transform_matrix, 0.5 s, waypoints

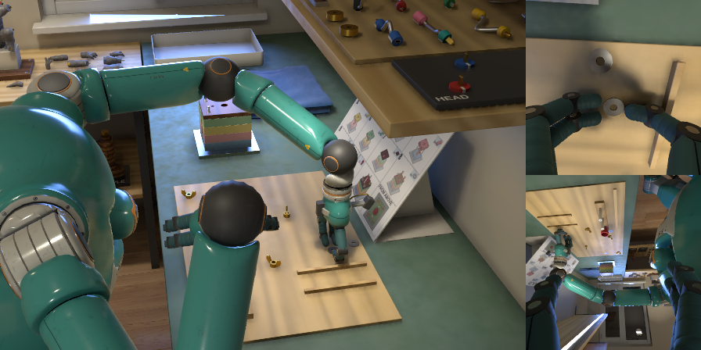R 302 -243 332, 8 76 -64, -100 10 -1, 126, tips 0 -75 146, 12 74 147, -12 74 147. L 598 58 7, 0 -1 -100, -7 -100 1, 25, tips 0 21 129, 12 -21 130, -12 -21 130. Base. Camera 173 -983 877, 21 83 -52, 97 -25 0
right matrix: -0.058 -0.995 0.079 0.302 -0.639 0.098 0.763 -0.243 -0.767 -0.006 -0.642 0.332; gripper: 0.126; thumb: 0.000 -0.075 0.146; index: 0.012 0.074 0.147; middle: -0.012 0.074 0.147
left matrix: 0.998 -0.067 -0.002 0.598 -0.067 -0.998 -0.006 0.058 -0.001 0.006 -1.000 0.007; gripper: 0.025; thumb: 0.000 0.021 0.129; index: 0.012 -0.021 0.130; middle: -0.012 -0.021 0.130
base: 0.000 0.000 0.000

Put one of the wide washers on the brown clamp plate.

left matrix: 0.998 -0.066 -0.010 0.598 -0.066 -0.998 0.000 0.059 -0.010 0.001 -1.000 0.006; gripper: 0.011; thumb: 0.000 0.015 0.129; index: 0.012 -0.012 0.130; middle: -0.012 -0.013 0.130
